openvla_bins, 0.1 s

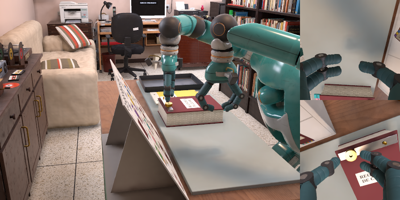R 65 -19 1122, 0 94 35, 11 -35 93, 36, tips 0 -27 146, 12 26 147, -12 26 146. L 198 30 915, 1 94 34, -98 7 -17, 27, tips 0 23 129, 12 -21 130, -12 -21 130. Base. Camera 488, 0 -94 -34

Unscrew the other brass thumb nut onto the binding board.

129 130 128 127 120 124 55 128 132 126 128 125 127 128 125 127 128 128 128 128 128 128 56 128 128 128 128 128 128 128 128 128 128 128 128
